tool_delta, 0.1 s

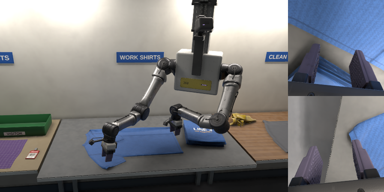R -201 831 1191, -14 98 -11, -47 3 88, 50. L 239 836 1520, 0 100 0, -47 0 88, 50. Base. Camera 944, 1 35 94, 100 -2 0

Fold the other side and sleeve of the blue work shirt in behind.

R493514502498493515499 L506464503500500515498 B500500500
